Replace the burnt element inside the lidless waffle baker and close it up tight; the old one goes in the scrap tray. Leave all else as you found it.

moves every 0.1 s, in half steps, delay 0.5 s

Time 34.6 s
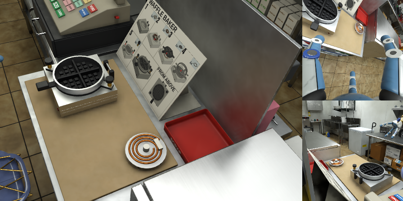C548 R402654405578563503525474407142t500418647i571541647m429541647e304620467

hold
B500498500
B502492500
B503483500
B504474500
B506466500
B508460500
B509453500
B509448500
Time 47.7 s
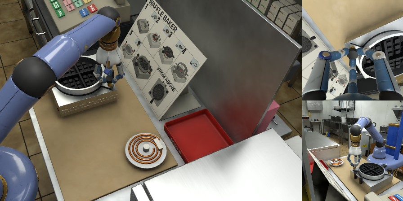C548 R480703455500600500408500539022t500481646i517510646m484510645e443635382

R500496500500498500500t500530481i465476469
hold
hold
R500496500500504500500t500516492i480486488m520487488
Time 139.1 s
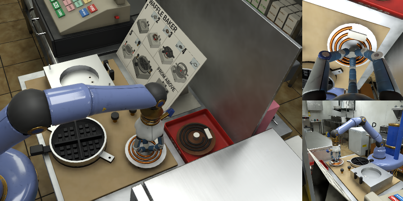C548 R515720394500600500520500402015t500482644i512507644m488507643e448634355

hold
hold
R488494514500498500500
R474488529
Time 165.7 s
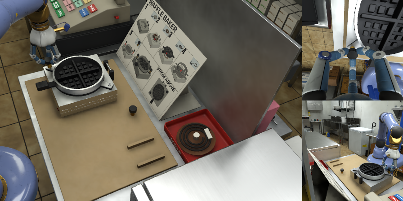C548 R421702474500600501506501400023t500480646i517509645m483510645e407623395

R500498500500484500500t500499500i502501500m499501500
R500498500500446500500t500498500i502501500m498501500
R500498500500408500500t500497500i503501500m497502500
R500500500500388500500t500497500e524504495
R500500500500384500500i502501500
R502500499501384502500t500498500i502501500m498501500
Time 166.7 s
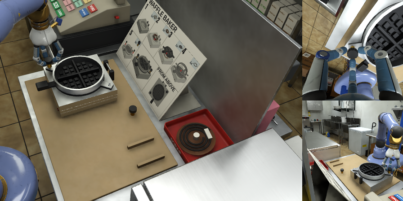C548 R421702474500600500563500423033t500475646i521512646m479512646e410623395

R502500499500384500500
R500500500498384501500e530510498
R500500500498384501500
R501500502500386500500
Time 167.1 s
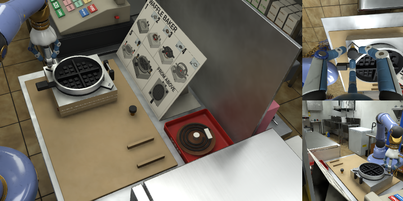C548 R421702474500600500600500499037t500473646i523513646m477513646e414624394

R499500498500384500500
R499500498500384500500
R500500500500384500500e533518501
R500500500498384501500
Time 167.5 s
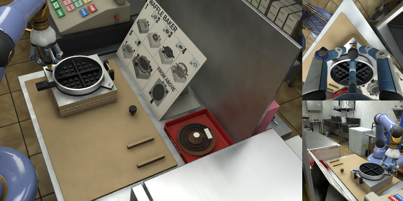C548 R421702474500600500565500576038t500473646i524513646m477513646e419626394

R500500500498384501500
R500500500500384500500
R500500500500386500500
R500502500500384500500e534526503
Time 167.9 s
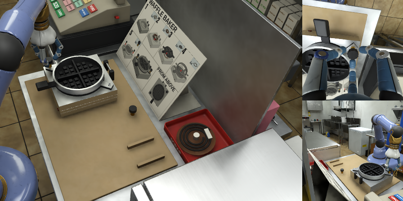C548 R421702474500600500484500599038t500473646i524513646m477513646e424628393

R500502500500384500500
R500500500500384500500
R499500498500384500500
R500500500500384500500e529530506
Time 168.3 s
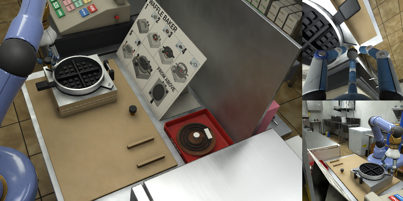C548 R421702474500600500414500551038t500473646i524514646m477513646e431632393

R500500500500392500500
R500500500500432500500
hold
hold
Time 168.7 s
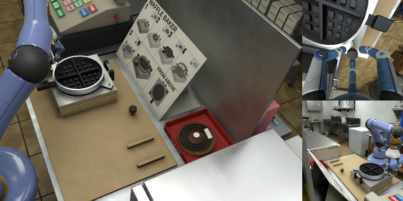C548 R421702474500600500406500467038t500473646i524514646m477513646e437637394

hold
Rt500504500i496498500m503498500
Ri492495500
Rt500504500
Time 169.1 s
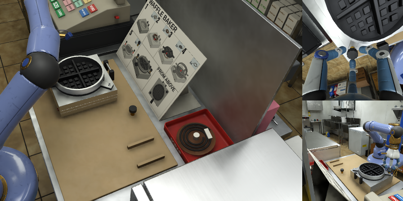C548 R421702474500600500451500413038t500473646i524514646m477513646e442642395

R500498500500502500500t500504500i497498500m503498500
Rt500504500i501501500m503498500
R500500500500504500500t500499500m503498501
R500500500500508500500t500501500i499500500m500500501
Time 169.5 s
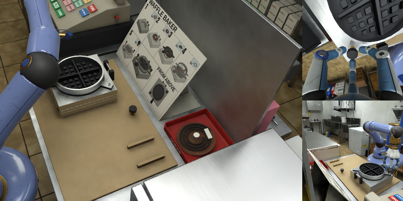C548 R421702474500600500452500412035t500475646i522513646m478512646e442642395

R500500500500518500500t500515493i481489490m517490491
R500500500500556500500t500527485i468482478m530483478
R499500498500594500500t500524487i471483480m527484480e481480494
R499498498500612500500t500525486i469482478m530483478
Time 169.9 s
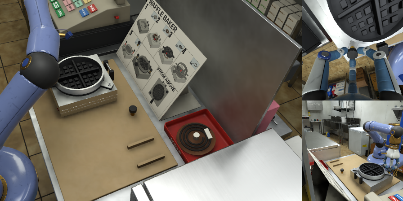C548 R421702474500600500451500413028t500478647i519511647m481511646e442642395

R499498498500614500500t500529482i465480472m533481473
R499498498500614500500t500532479i462478467m537479468
R500496497500616500500t500535476i460476462m540478463e475476496
R500496497500616500500m540478462
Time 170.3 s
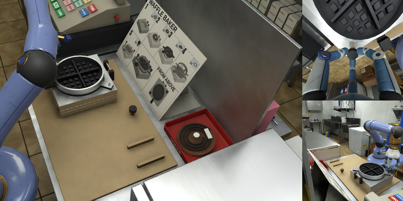C548 R421702474500600500427500432023t500480646i517510646m483509646e441641395

R499496498500614500500
R499496498500614500500
R499496498500614500500
R499496498500616500500e474484499
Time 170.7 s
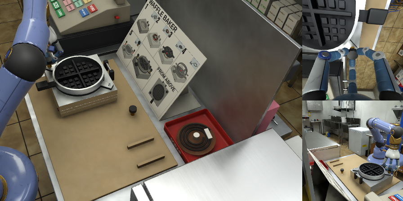C548 R421702474500600500401500510023t500481645i516510645m483509645e435635394

R499496498500614500500
R499496498499614498500
R499496498499616498500
R499496498500616500500
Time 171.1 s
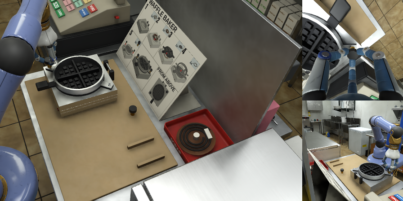C548 R421702474500600500443500582022t500481645i516510645m483509645e429631393

R499496498502614499500
R499496498502614499500e480492499
R499496498500616500500
R500496500500614500500
